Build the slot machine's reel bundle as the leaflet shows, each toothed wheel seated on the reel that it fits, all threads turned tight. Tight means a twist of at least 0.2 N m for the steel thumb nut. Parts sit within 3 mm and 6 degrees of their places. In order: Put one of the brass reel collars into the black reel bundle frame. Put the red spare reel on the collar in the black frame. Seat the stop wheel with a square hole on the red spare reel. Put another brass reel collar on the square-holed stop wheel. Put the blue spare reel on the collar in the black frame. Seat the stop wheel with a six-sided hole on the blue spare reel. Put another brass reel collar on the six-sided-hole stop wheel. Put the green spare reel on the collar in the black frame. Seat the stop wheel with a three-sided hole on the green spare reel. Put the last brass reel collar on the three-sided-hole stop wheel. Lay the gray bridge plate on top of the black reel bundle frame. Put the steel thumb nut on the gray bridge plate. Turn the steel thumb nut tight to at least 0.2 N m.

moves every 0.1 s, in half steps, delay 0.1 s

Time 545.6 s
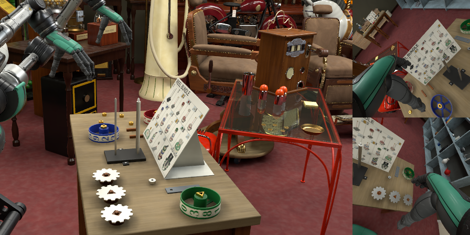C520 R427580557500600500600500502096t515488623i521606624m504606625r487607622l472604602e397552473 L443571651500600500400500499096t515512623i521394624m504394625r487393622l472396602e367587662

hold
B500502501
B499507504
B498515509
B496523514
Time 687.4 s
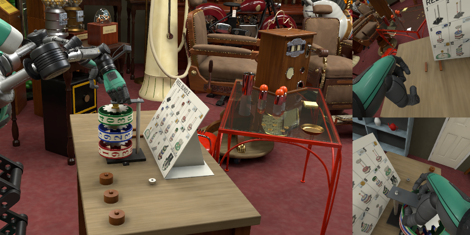C520 R463622622541590512530499405029t516516607i517576608m506543570r490541561l478540554e409571561 L426628675511599487426500433018t517477607i517430608m506457574r490459566l479461559e345589728

Rm500501504r500500502l500500504
Rr500500502l500500504
hold
Rm500500501r500500502l501500503
R502494499i499501500r500500502l501500503
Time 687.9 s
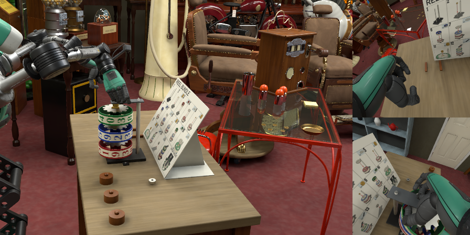C520 R462622622541590512530499405029t516517607i517577608m506544574r490540564l478539559e409571561 L426628675511598487426500433018t517477607i517430608m506457574r490459566l479461559e345589728

R502480499
R503462497500496500500r500500501
R503444492498490501500l500500499e486478486
R507448484496480500500e484478472
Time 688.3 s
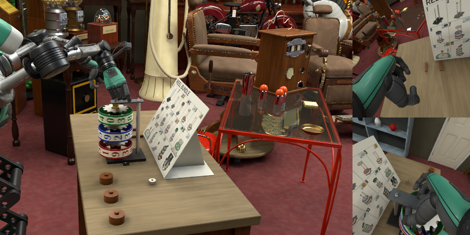C520 R463617622540591513531499405029t516517607i516578608m506544574r490540566l479539561e408569560 L426628675511599487426500433018t517477607i517430608m506457574r490459566l479461559e345589728

R511470478494470500500e487486458
R515490473492464501500
R518496469491462499500
R518496469491460499500
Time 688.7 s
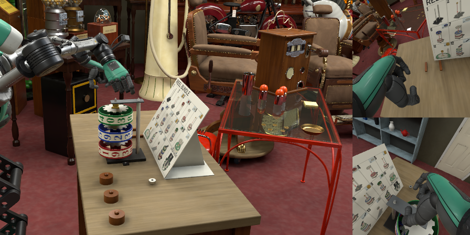C520 R465611617537592516551495414029t516517607i516578608m506544574r490540566l479539560e406567550 L426628675511598487426500433018t517477607i517430608m506457574r490459566l479461559e345590728

R516496470491460499500
R517494472491462499500
R517496472492462501500
R519496471492462501500e486512443
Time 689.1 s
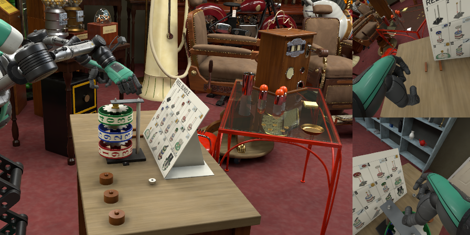C520 R469611612532593520572490432029t516517607i516578608m506544574r490540566l479539560e405570538 L426628675511598487426500433018t517477607i517430608m506457574r490459566l479461559e345590728

R518496469491460499500e484512444
R516498470491460499500
R516500470492462501500
R517506472492462501500
